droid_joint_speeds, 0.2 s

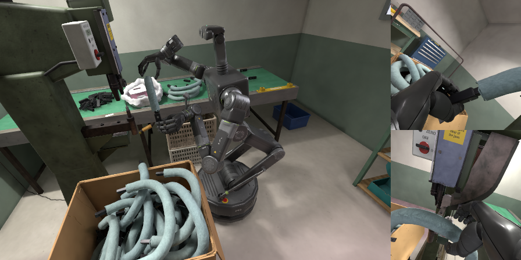R joints 121 33 -62 121 68 -96 95, 443 -37 1183, 35 37 -86, 93 -11 34, 57, tips 15 11 125, 21 83 125, 4 83 125, -13 84 122, -27 82 111. L joints 35 19 -52 142 -68 -109 121, 438 191 1016, 100 1 -6, 0 -98 -17, 15, tips 16 -29 124, 22 -57 125, 5 -61 125, -12 -64 121, -28 -56 110. Torso joints 198. Base. Camera 403 977 1494, -15 -81 -57, -97 22 -7

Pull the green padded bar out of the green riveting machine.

[-0.11, -0.03, -0.14, 0.07, -0.18, 0.09, 0.10, 0.41, 0.001, -0.005, -0.005, -0.003, 0.005, 0.000, 0.000, 0.000, 0.000, 0.000, 0.000, 0.000, 0.000, 0.000, 0.000, 0.02, -0.01, 0.00, 0.01, 0.00, -0.01, -0.02, 1.00, 0.000, 0.000, 0.000, 0.000, 0.000, 0.000, 0.000, 0.000, 0.000, 0.000, 0.000, 0.000, 0.000, 0.000, 0.000, -0.004, 0.000, 0.000, 0.00]
